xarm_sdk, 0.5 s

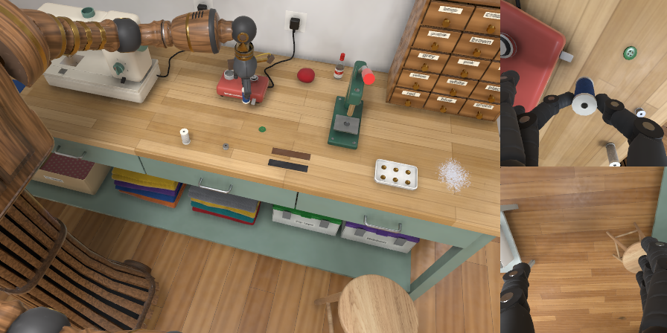R 699 -237 214, 0 0 -100, 0 100 0, 126, tips 0 -75 145, 23 74 147, 0 74 147, -23 74 147. L 474 639 114, 0 0 -100, 41 -91 0, 22, tips 0 22 144, 23 -80 145, 0 -18 146, -23 -80 144. Camera 746 -253 984, -16 55 -82, 96 27 -1
right.set_servo_cartesian([699.0, -236.8, 214.0, 180.0, -0.1, 180.0])
right.set_gripper_position(850)
right.move_thumb(0.0, -75.3, 145.1)
right.move_index(23.0, 73.6, 146.7)
right.move_middle(0.0, 73.6, 146.7)
right.move_ring(-23.0, 73.6, 146.7)
left.set_servo_cartesian([474.4, 638.8, 113.7, 179.8, -0.2, 24.4])
left.set_gripper_position(147)
left.move_thumb(0.0, 21.6, 144.3)
left.move_index(23.0, -80.1, 144.5)
left.move_middle(0.0, -17.9, 145.9)
left.move_ring(-23.0, -80.4, 144.1)

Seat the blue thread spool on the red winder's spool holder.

right.set_servo_cartesian([698.8, -236.7, 214.2, 180.0, 0.0, 180.0])
left.set_servo_cartesian([417.4, 715.5, 126.6, 179.8, -0.2, 28.5])
left.set_gripper_position(49)
left.move_thumb(0.0, 14.8, 142.5)
left.move_index(23.0, -79.0, 145.0)
left.move_middle(0.0, -5.9, 141.9)
left.move_ring(-23.0, -78.5, 145.2)
